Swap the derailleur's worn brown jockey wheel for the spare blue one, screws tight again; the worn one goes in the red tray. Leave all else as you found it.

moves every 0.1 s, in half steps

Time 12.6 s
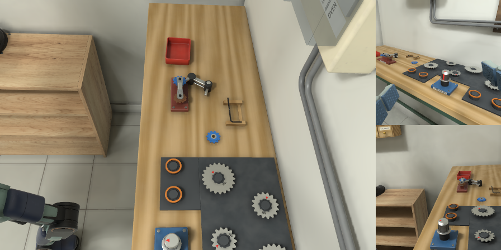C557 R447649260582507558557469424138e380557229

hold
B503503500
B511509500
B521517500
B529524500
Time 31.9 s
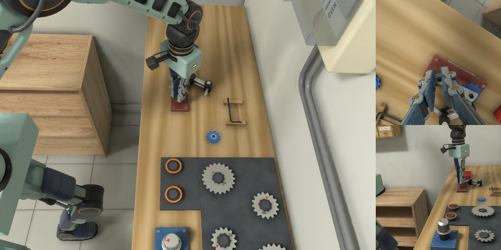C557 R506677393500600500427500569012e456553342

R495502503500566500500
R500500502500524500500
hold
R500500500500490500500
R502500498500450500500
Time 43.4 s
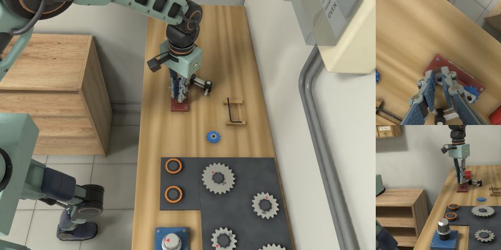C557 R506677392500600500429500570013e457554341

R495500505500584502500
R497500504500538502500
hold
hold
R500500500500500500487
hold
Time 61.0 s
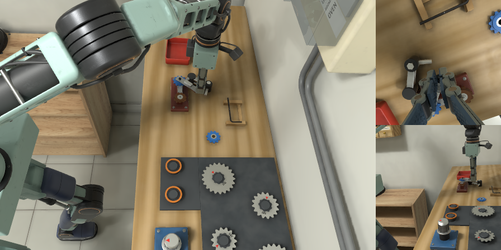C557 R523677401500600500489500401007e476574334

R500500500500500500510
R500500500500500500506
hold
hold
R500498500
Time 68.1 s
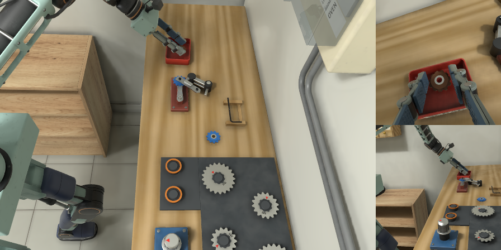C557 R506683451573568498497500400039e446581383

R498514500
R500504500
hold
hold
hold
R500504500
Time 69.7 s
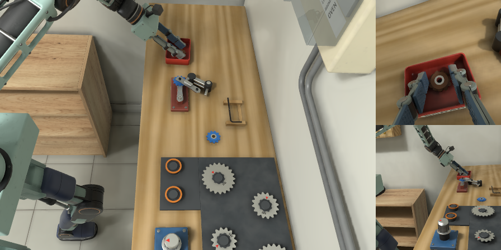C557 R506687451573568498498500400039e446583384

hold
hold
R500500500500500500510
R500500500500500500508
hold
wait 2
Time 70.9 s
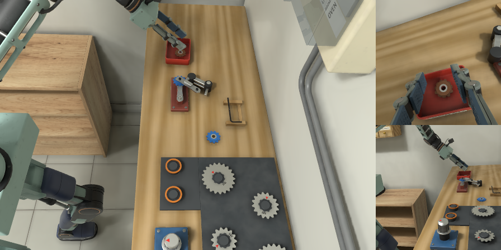C557 R506673451573568499498500400048e445576381

R512432449498500500503
R521460424
R526484407e513446441
R529498397e513452441
R527500399500500498500e506456444
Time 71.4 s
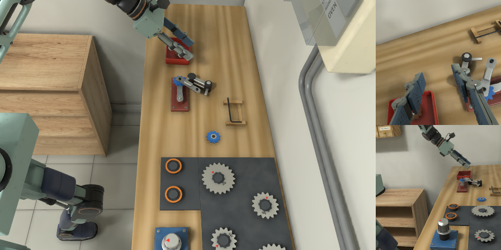C557 R512666427574568499498500400051e446560366

R527500399
R527500399498500500503
R529500397498500500500
R527500399500500498503
R527500397
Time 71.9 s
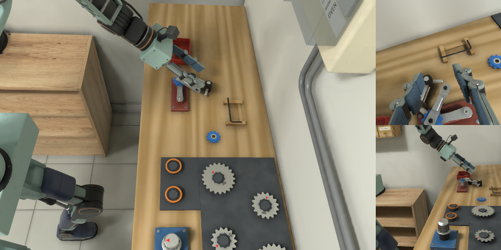C557 R519665402575567500500500400055e446549352

R527500401
R529500397498500500500
R527500399498500498503
R526506403
R526516407
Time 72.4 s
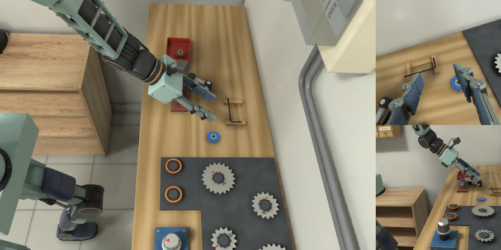C557 R527666372575566500500500400058e445544339

R518540434
R511562463
R506562487
R503548496
R498526500
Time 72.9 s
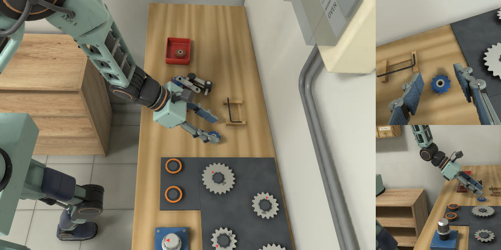C557 R529679365575566500500500400058e456551338

hold
hold
R500500500500498500500
hold
hold
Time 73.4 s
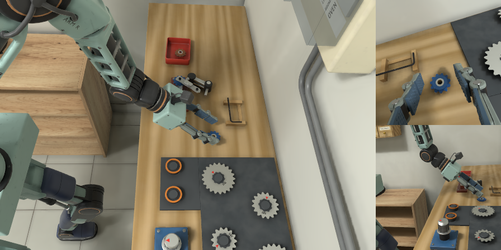C557 R528680365575566500500500400058e457552338

R504508503
R508516503
R510522503
R508522501500500498495e522522499
R506520501
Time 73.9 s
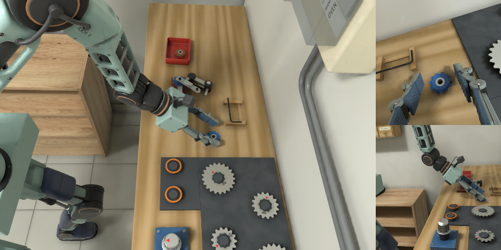C557 R530685365575566500500500400057e461556338

R504516501500500500500
hold
hold
hold
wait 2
R500502500
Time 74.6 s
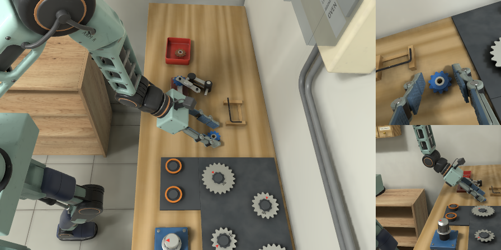C557 R530687365575566500500500400053e462558338

R500504500
R500506500
R500506500
R500506500
R500508500
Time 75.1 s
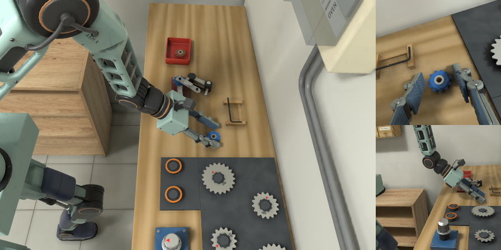C557 R531688365576566500500500400053e463559339

R500508500
R500500500
hold
hold
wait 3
R500500500500500500460
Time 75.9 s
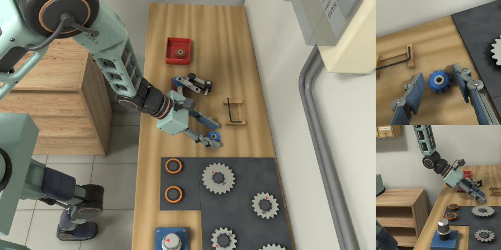C557 R530688365575566500500500400053e463559339

R500500500500500500460
R500500500500500500460
R500500500500500500460
hold
hold
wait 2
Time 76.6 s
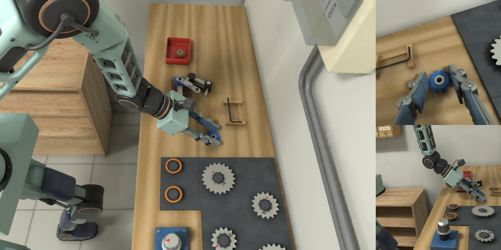C557 R530688365575566500500500400040e463559339

R500486500
R500468500
R498444500
R495428503
R484422514
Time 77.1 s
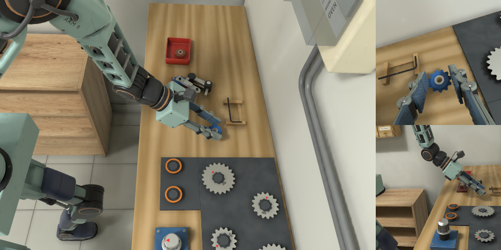C557 R530677366575566500500500400040e455550336

R468430528
R449458547500500500500
R435486559
R428500564
R424502566500498500500
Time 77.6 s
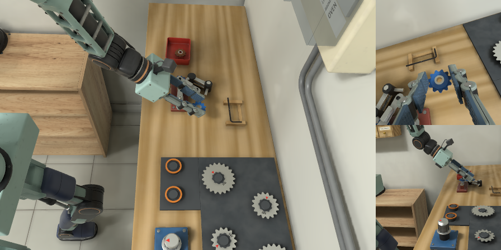C557 R518667377575566500501500400039e443543341

R426502564
R430502562500498500500
R446512553
R464524539500498500500
R487532522
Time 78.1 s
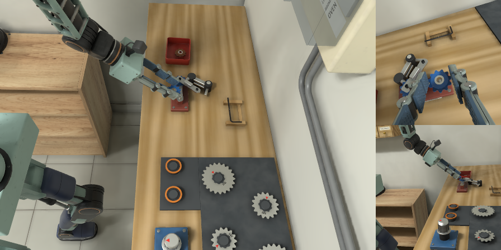C557 R500669393576565501502500400039e440546351

R501530508
R506518501
hold
hold
hold
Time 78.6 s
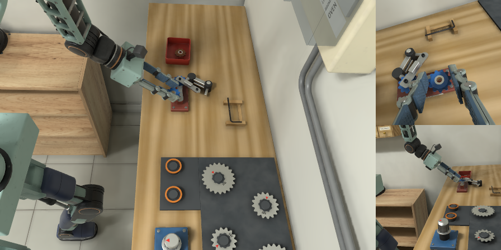C557 R500674394576565502503500400039e443549354

R508500501
R518502501
R524504502
R524506502
R516508500
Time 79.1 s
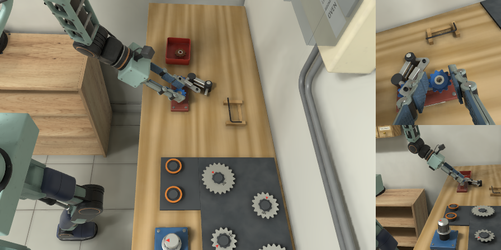C557 R505675395576565502503500400039e445550354

R506510499
hold
R500502500
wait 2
R500502500
R500504500
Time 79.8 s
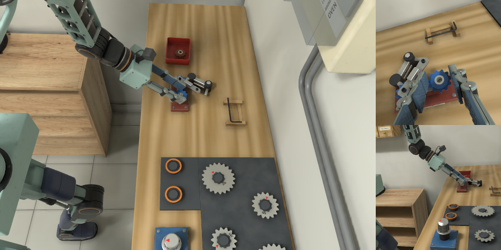C557 R505676395576565502503500400039e446551354

R500508500
R500508500
R500508500
R500510500
R500510500
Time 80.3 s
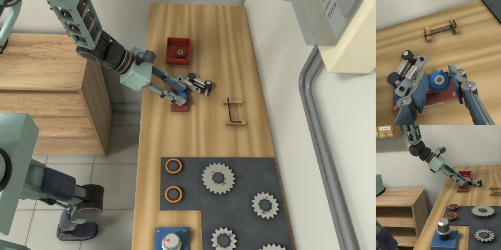C557 R505678395576565502503500400039e447553355

R500508500
R500500500
hold
hold
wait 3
R500500500500500500510
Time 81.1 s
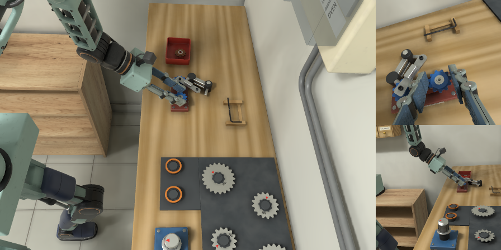C557 R505679395576565502503500400039e448553356

R500500500500500500508
hold
hold
hold
R500490500
R500474500
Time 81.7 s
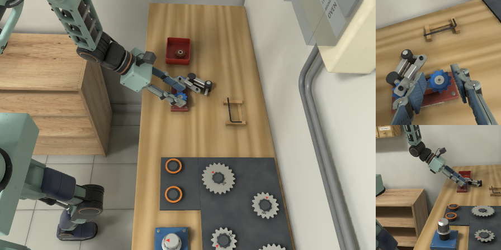C557 R505678395576565502503500400048e447553355

R504464501501502506500
R508460501502504514497
R518472505502510527500
R529492508504516541500
R536506513507518550500
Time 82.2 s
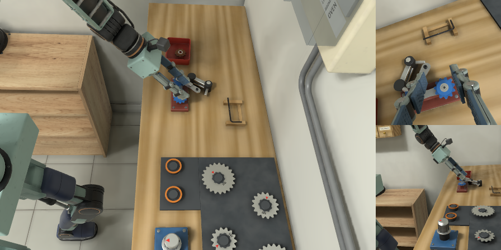C557 R509671395562579498495501400045e444546347

R538508516508518554500e570532452
R536508515508516556500
R534508515508516554497
R528506514509514550500
R523504511506512541500
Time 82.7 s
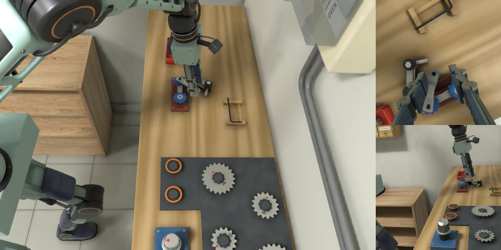C557 R520672399517599498477502403042e466561336

R519502509506510529500
R513502506503506519500
R508502503501504510500
hold
hold
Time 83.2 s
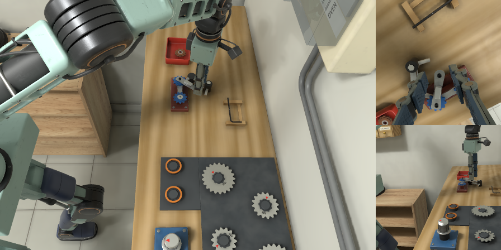C557 R523673400499600500471499404042e473570336

hold
R500500500500498500491
R500502500500494500500
R500504500502488500475
R500506500502482500500
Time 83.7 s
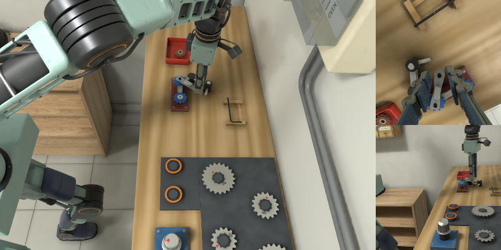C557 R523673401500600500476500403024e473571336

R502508500500478500489
R502512500500482500500
R500512500500490498500
R500508498
R500502500
